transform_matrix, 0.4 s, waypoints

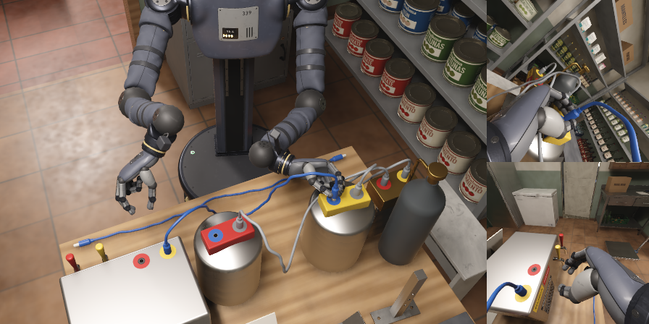R 730 -289 1092, 57 9 -82, 13 -99 -2, 28, tips 15 25 124, 24 68 125, 6 68 125, -10 40 66, -21 39 59. L 716 192 1078, 94 35 3, 35 -94 2, 12, tips 15 -32 124, 24 -59 125, 5 -59 125, -10 -43 56, -22 -42 51. Base. Camera 1423 -112 2165, -60 6 -80, 9 100 1
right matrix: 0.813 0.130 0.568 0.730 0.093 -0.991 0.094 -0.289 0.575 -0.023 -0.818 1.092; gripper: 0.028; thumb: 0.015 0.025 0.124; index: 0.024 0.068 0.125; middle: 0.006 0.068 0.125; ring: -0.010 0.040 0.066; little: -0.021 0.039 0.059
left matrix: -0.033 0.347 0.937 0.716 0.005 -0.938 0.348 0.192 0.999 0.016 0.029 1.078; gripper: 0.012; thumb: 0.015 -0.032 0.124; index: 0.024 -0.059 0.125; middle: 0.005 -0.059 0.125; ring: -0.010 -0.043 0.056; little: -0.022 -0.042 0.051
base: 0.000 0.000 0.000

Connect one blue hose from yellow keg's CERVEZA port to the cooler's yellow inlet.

right matrix: 0.813 0.130 0.567 0.731 0.093 -0.991 0.093 -0.289 0.574 -0.023 -0.818 1.091; index: 0.025 0.069 0.125
left matrix: -0.028 0.348 0.937 0.720 0.006 -0.937 0.348 0.192 1.000 0.016 0.024 1.070; gripper: 0.000; thumb: 0.019 -0.062 0.111; index: 0.021 -0.045 0.119; middle: 0.005 -0.044 0.118; little: -0.021 -0.042 0.051
base: 0.000 0.000 0.001
